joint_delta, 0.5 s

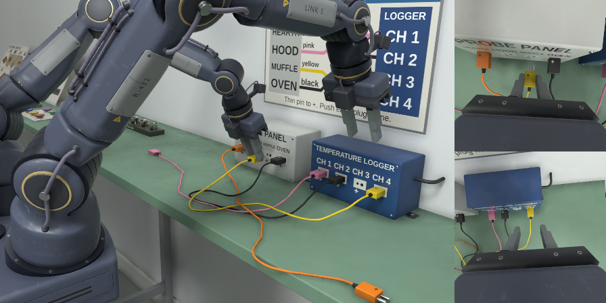R joints 38 24 34 77 -34 58 -1, 575 -395 196, 41 0 -91, 0 -100 0, 42. L joints -31 57 2 71 -42 48 55, 604 -67 68, 41 0 -91, -1 -100 0, 24. Torso joints 514. Base. Camera -158 -859 406, 62 73 -29, 76 -65 0

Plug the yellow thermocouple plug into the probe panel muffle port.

R500501500499500500500500 L510514503470504509482476 B500500500
